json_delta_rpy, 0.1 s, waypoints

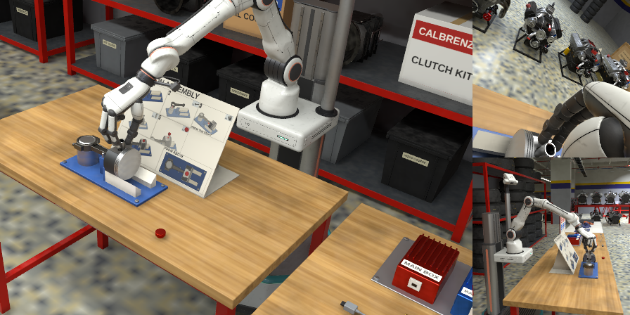R 767 -142 150, 2 -3 -100, 94 -35 3, 15, tips 21 48 176, 34 83 178, 9 85 178, -15 61 79, -31 59 72. Camera 1856 952 1009, -73 -46 -50, -57 82 9

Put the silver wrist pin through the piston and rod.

{"arm": {"position": {"x": 34.1, "y": 71.2, "z": 9.3}, "rotation": {"roll": 0.6, "pitch": 0.4, "yaw": 9.5}, "grip": 0.21, "thumb": {"thumb_x": -0.1, "thumb_y": -8.8, "thumb_z": 0.1}, "index": {"index_x": -0.1, "index_y": 10.0, "index_z": -0.2}, "middle": {"middle_x": 0.0, "middle_y": 9.4, "middle_z": -0.4}, "ring": {"ring_x": 0.0, "ring_y": -1.0, "ring_z": 2.0}, "little": {"little_x": 0.0, "little_y": -1.0, "little_z": 2.0}}}
